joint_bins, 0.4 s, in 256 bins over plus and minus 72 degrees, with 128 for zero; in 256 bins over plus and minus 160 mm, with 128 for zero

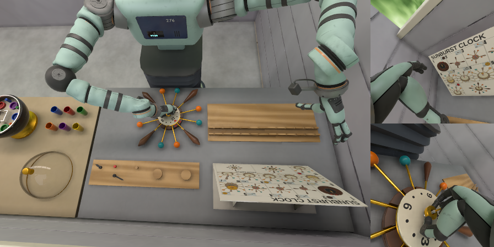R joints 91 42 -102 107 119 -35 -40, 368 0 778, 0 0 -100, -39 92 0, 11, tips 14 23 90, 14 56 92, 5 37 53. L joints 138 98 -119 97 -124 86 -144, 530 478 1101, 0 0 -100, -80 -61 0, 81, tips 13 28 92, 18 -107 92, 4 -108 93. Torso joints 198. Base. Camera 731 146 1619, -35 -7 -93, -4 100 -6

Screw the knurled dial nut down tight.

124 109 142 99 168 59 72 61 127 123 128 127 133 127 128 128 129 128 128 128 128 128 128 128 255 128 128 128 128 128 128 128 128 128 128 128 128 128
